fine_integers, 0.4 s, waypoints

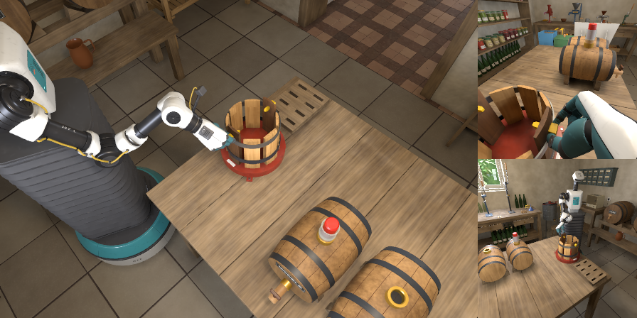R 590 -286 959, 52 23 -82, 38 -92 -1, 6, tips 16 31 124, 16 59 125, 7 45 63, -10 43 56, -22 42 51. Base. Camera 444 -943 1909, 13 50 -85, 94 -33 -5
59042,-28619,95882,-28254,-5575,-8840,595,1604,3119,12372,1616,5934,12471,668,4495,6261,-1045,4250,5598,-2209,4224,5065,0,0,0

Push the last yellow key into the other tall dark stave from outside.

59209,-28512,95897,-28251,-5570,-8862,0,1606,3624,12270,1615,5438,12371,662,4511,6327,-1020,4236,5628,-2151,4176,5093,-9,-3,3
